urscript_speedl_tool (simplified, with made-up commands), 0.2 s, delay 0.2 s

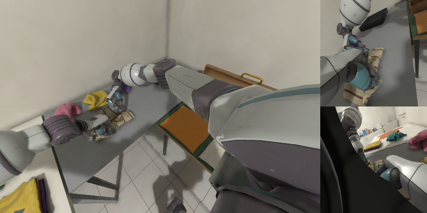R -266 554 473, 53 58 -62, -75 -1 -66, 0, tips 22 54 153, 31 65 155, 4 61 155. L -298 554 301, 5 100 0, -16 1 -99, 0, tips 22 -49 154, 30 -62 155, 7 -59 154. Base. Head -45 48. Camera 1408, 0 74 67, 100 0 0

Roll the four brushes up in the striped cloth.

right: speedl(in_tool([0.013, 0.007, -0.002, 0.02, -0.05, -0.01]), a=5)
right: rq_move(254)
right: set_thumb([0.000, 0.000, 0.000])
right: set_index([0.000, 0.000, 0.000])
right: set_middle([0.000, 0.000, 0.000])
left: speedl(in_tool([-0.038, 0.007, -0.045, -0.09, 0.31, 0.27]), a=5)
left: rq_move(254)
left: set_thumb([0.000, 0.000, 0.000])
left: set_index([0.000, 0.000, 0.000])
left: set_middle([0.000, 0.000, 0.000])
set_base([0.000, 0.000, 0.00])
set_head([0.00, 0.00])
